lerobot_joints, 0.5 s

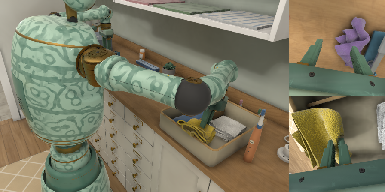R joints 109 77 -105 103 -124 119 -105, 397 -442 97, -25 0 -97, 97 0 -25, 9. L joints 97 78 -79 112 135 -122 71, 426 402 160, 0 -1 -100, 9 100 -1, 60. Torso joints 279. Base. Camera -200 -855 600, 52 70 -49, 81 -58 3
{"right_j1.pos": 108.8, "right_j2.pos": 77.1, "right_j3.pos": -105.0, "right_j4.pos": 103.3, "right_j5.pos": -123.8, "right_j6.pos": 119.2, "right_j7.pos": -104.5, "right_grip.pos": 8, "left_j1.pos": 97.3, "left_j2.pos": 78.1, "left_j3.pos": -78.6, "left_j4.pos": 112.1, "left_j5.pos": 135.4, "left_j6.pos": -121.6, "left_j7.pos": 71.2, "left_grip.pos": 54, "t1.pos": 279.0, "forward.pos": 0.0, "left.pos": 0.0, "turn_left.pos": 0.0}

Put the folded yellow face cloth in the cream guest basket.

{"right_j1.pos": 107.9, "right_j2.pos": 75.3, "right_j3.pos": -105.1, "right_j4.pos": 99.3, "right_j5.pos": -123.4, "right_j6.pos": 118.1, "right_j7.pos": -106.3, "right_grip.pos": 5, "left_j1.pos": 97.3, "left_j2.pos": 78.1, "left_j3.pos": -78.6, "left_j4.pos": 112.1, "left_j5.pos": 135.4, "left_j6.pos": -121.6, "left_j7.pos": 71.2, "left_grip.pos": 54, "t1.pos": 279.0, "forward.pos": 0.0, "left.pos": 0.0, "turn_left.pos": 0.0}
